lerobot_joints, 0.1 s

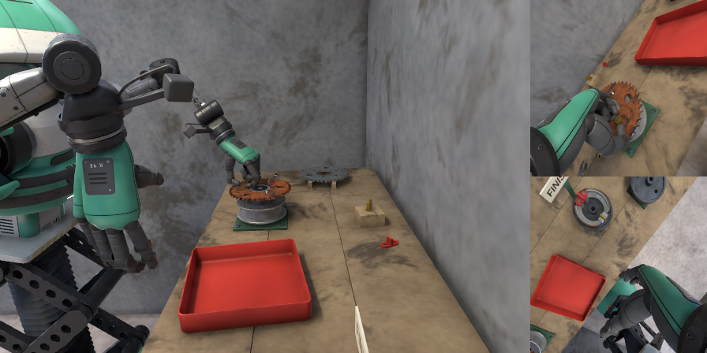R joints 89 77 -54 101 -77 110 -62, 451 -336 1046, 1 74 -67, -1 -67 -74, 96, tips 15 -12 123, 21 106 124, 4 106 125, -13 107 122, -28 104 102. L joints 132 55 -127 121 73 -44 46, 502 134 910, 0 1 -100, -89 46 1, 10, tips 18 -29 106, 18 -65 108, 7 -44 73, -10 -41 65, -22 -40 58. Torso joints 201. Base. Camera 654 -775 1249, -10 94 -32, 99 8 -7
{"right_j1.pos": 89.2, "right_j2.pos": 77.2, "right_j3.pos": -54.3, "right_j4.pos": 100.6, "right_j5.pos": -76.8, "right_j6.pos": 110.2, "right_j7.pos": -62.1, "right_grip.pos": 100, "right_thumb_x.pos": 15.0, "right_thumb_y.pos": -12.1, "right_thumb_z.pos": 123.0, "right_index_x.pos": 21.1, "right_index_y.pos": 105.7, "right_index_z.pos": 124.2, "right_middle_x.pos": 4.0, "right_middle_y.pos": 106.4, "right_middle_z.pos": 125.3, "right_ring_x.pos": -12.5, "right_ring_y.pos": 106.7, "right_ring_z.pos": 121.6, "right_little_x.pos": -28.2, "right_little_y.pos": 104.4, "right_little_z.pos": 102.2, "left_j1.pos": 132.5, "left_j2.pos": 54.9, "left_j3.pos": -127.3, "left_j4.pos": 121.2, "left_j5.pos": 73.4, "left_j6.pos": -43.7, "left_j7.pos": 46.4, "left_grip.pos": 11, "left_thumb_x.pos": 18.0, "left_thumb_y.pos": -29.1, "left_thumb_z.pos": 105.8, "left_index_x.pos": 18.1, "left_index_y.pos": -64.8, "left_index_z.pos": 108.0, "left_middle_x.pos": 6.7, "left_middle_y.pos": -43.8, "left_middle_z.pos": 73.5, "left_ring_x.pos": -9.9, "left_ring_y.pos": -41.4, "left_ring_z.pos": 64.6, "left_little_x.pos": -22.1, "left_little_y.pos": -40.4, "left_little_z.pos": 58.0, "t1.pos": 200.6, "forward.pos": 0.0, "left.pos": 0.0, "turn_left.pos": 0.0}

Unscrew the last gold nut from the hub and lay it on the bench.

{"right_j1.pos": 89.1, "right_j2.pos": 77.1, "right_j3.pos": -54.4, "right_j4.pos": 100.6, "right_j5.pos": -76.9, "right_j6.pos": 110.1, "right_j7.pos": -62.1, "right_grip.pos": 100, "right_thumb_x.pos": 14.9, "right_thumb_y.pos": -12.0, "right_thumb_z.pos": 123.1, "right_index_x.pos": 21.1, "right_index_y.pos": 105.6, "right_index_z.pos": 124.2, "right_middle_x.pos": 3.9, "right_middle_y.pos": 106.3, "right_middle_z.pos": 125.3, "right_ring_x.pos": -12.6, "right_ring_y.pos": 106.7, "right_ring_z.pos": 121.6, "right_little_x.pos": -28.2, "right_little_y.pos": 104.3, "right_little_z.pos": 102.2, "left_j1.pos": 126.5, "left_j2.pos": 57.6, "left_j3.pos": -122.0, "left_j4.pos": 114.7, "left_j5.pos": 94.3, "left_j6.pos": -39.3, "left_j7.pos": 7.5, "left_grip.pos": 11, "left_thumb_x.pos": 18.0, "left_thumb_y.pos": -29.1, "left_thumb_z.pos": 105.8, "left_index_x.pos": 18.1, "left_index_y.pos": -64.9, "left_index_z.pos": 107.9, "left_middle_x.pos": 6.7, "left_middle_y.pos": -43.9, "left_middle_z.pos": 73.6, "left_ring_x.pos": -9.9, "left_ring_y.pos": -40.4, "left_ring_z.pos": 65.6, "left_little_x.pos": -21.1, "left_little_y.pos": -39.4, "left_little_z.pos": 59.0, "t1.pos": 201.3, "forward.pos": 0.0, "left.pos": 0.0, "turn_left.pos": 0.0}
